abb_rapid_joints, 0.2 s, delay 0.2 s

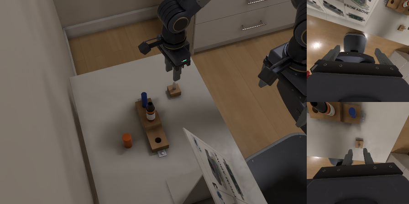R joints 20 24 3 97 -25 55 -4, 446 -371 116, 0 0 -100, 0 -100 0, 33. L joints -48 28 -3 81 -13 86 48, 375 -39 317, 0 0 -100, 0 -100 0, 110. Torso joints 493. Camera 815 227 951, -26 -52 -82, -87 49 -3
T_ROB_R: MoveAbsJ [20.0,24.0,2.7,97.1,-25.0,55.2,-4.1], vmax, fine, tool0;
T_ROB_R: g_MoveTo 33.1;
T_ROB_L: MoveAbsJ [-48.2,27.9,-3.0,81.1,-12.6,85.7,47.9], vmax, fine, tool0;
T_ROB_L: g_MoveTo 110.0;
Set_torso [492.7];

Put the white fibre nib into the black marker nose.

T_ROB_R: MoveAbsJ [21.7,25.7,1.6,99.7,-25.7,50.3,-4.7], vmax, fine, tool0;
